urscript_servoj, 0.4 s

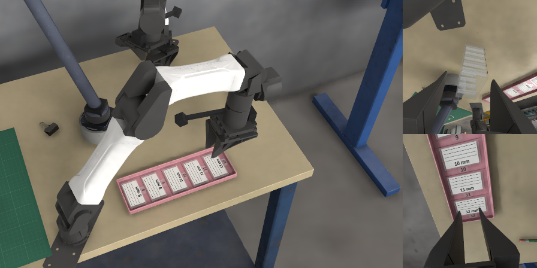R joints 46 38 65 83 89 6, 308 -36 75, -10 -8 -99, -64 77 0, 30. L joints 72 -33 125 74 80 -38, 102 158 128, -10 -27 -96, 93 -37 1, 75. Camera 480 -834 1127, -15 62 -77, 96 27 2
servoj([0.7979, 0.6690, 1.1403, 1.4553, 1.5577, 0.1007]) # right
rq_move(153) # right
servoj([1.2585, -0.5731, 2.1879, 1.2909, 1.3905, -0.6690]) # left
rq_move(0) # left

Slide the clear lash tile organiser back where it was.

servoj([1.3778, -0.6216, 2.0357, 1.4647, 1.4190, -0.5560]) # left
